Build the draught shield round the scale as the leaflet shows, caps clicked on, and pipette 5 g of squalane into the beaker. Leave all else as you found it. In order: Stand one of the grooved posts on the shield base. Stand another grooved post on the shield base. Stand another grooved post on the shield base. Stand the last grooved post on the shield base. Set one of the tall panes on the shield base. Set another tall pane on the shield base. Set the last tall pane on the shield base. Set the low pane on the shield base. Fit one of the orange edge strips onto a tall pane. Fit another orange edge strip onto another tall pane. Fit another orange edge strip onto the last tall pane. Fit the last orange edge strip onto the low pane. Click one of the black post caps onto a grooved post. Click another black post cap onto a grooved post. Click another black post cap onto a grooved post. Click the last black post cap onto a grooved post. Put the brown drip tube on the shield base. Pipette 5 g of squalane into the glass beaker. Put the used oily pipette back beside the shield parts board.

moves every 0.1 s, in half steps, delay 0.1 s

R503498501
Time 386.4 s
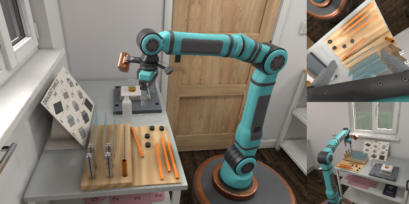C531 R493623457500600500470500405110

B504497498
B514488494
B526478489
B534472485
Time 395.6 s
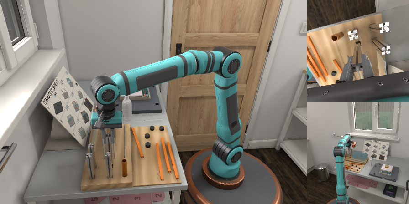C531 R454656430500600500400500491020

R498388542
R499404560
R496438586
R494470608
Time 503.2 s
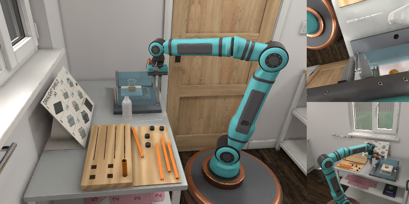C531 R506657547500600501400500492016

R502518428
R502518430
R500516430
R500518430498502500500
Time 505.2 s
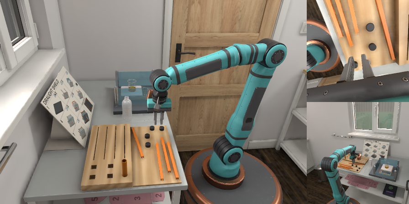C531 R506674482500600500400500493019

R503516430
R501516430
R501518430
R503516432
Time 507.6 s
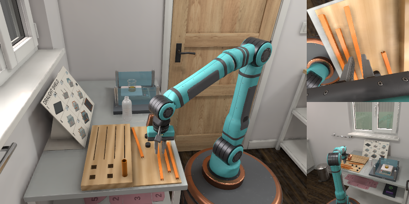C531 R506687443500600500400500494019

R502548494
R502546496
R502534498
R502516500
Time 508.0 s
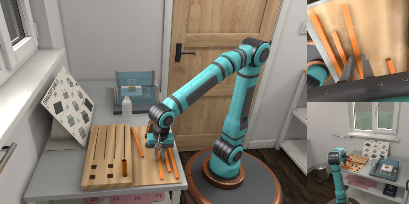C531 R506694442500600500400500494019

hold
hold
R502498502500500500481
hold
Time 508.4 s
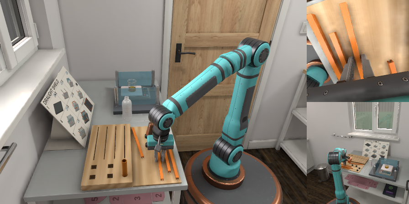C531 R506696442500600500400500494019

hold
hold
hold
hold
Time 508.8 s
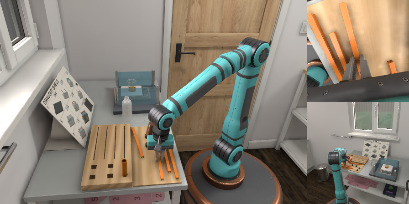C531 R506696442500600500400500494011

R502484500
R502468504500498500500
R499446522500494500500
R493432544500490500500
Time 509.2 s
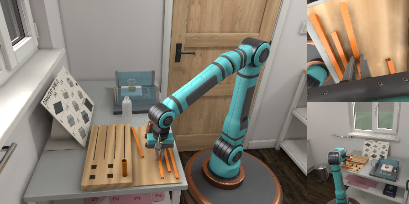C531 R506693443500600500400500493011

R489430573500482500500
R483436595500476502500
R481442608500472502500
R482444612502472500500
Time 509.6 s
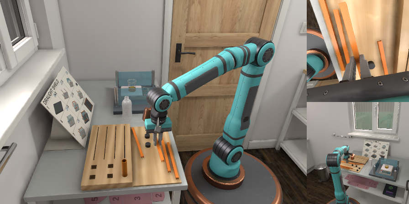C531 R504681456500600499402500481011

R482444615502472500500
R481444613502472501500
R480444613502472501500
R481444614502472501500
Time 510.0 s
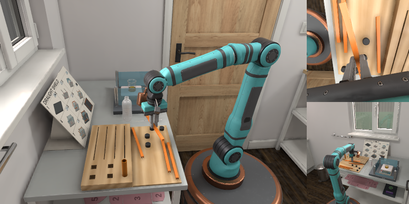C531 R500671477500600499407500464011

R480444613502472501500
R478446613502472501500
R479450615502470501500
R479458617502470501500
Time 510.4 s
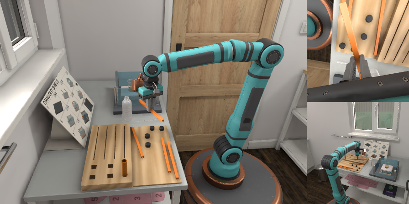C531 R496661498500600499415500448011

R480470620502470501500
R479482623503470500500
R478490625503468500500
R476494625501468498500
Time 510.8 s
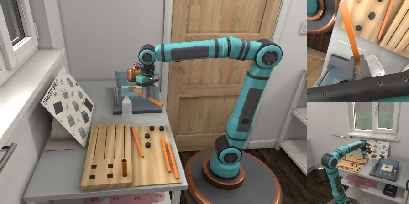C531 R491656523500600500428500430011

R477494625500468500500
R477496625501468501500
R478496626501468502500
R479496624503468500500
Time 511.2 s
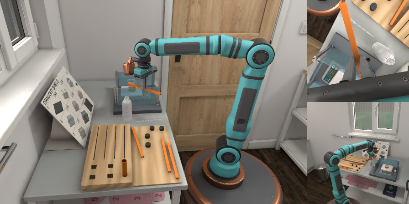C531 R487655546500600499444499417011

R478496624502468499500
R478496626502470499500
R477496626503470501500
R477498624503468501500
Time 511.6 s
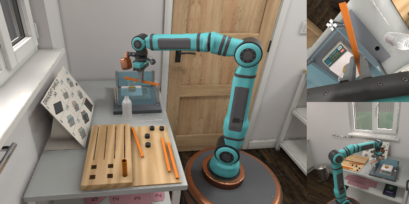C531 R482654569500600499461499408011

R478498622503468501500
R476498623500468500500
R477498624500468500500
R477498623500468500500
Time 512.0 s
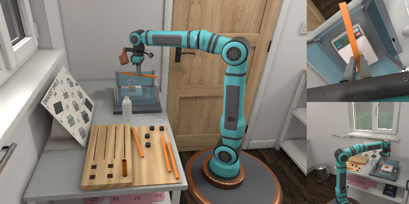C531 R478654592500600499481499402011

R478498622502470500500
R480500620502470500500
R482506612502472500500
R482512599502474500500
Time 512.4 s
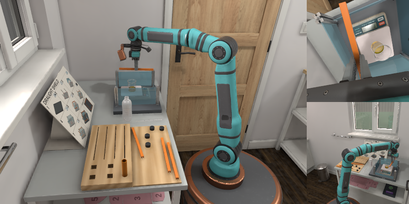C531 R474655614500600499501499400011

R488520566502484500500
R494524532500492500500
R500518506
hold
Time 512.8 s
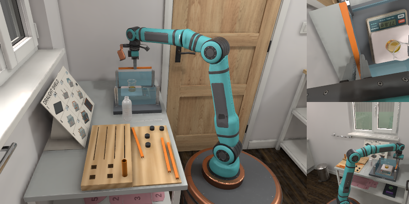C531 R472659623500600499509499400011

hold
hold
hold
hold
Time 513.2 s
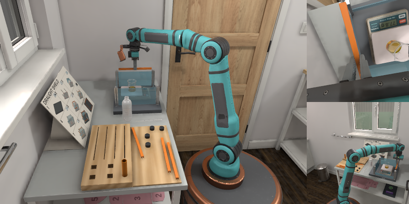C531 R472659623500600499508499400011

R500496496
R501496494
hold
hold
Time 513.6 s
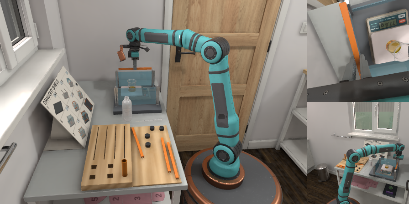C531 R472659623500600499508499400011

hold
hold
R500500498
R500504498
